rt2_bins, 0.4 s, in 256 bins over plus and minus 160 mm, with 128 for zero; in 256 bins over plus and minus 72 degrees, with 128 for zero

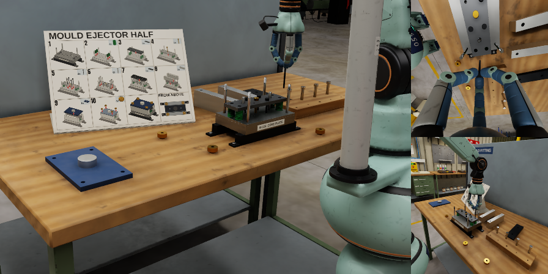R 396 -97 1098, -2 -2 -100, 77 -64 0, 6, tips 0 -11 145, 9 5 145, -9 5 145. Base. Camera -540 973 1380, 72 -60 -35, -63 -78 4

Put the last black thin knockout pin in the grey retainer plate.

0 121 188 136 128 128 134 255 128 127 128 129 128 129 127 129 129 128 128 128
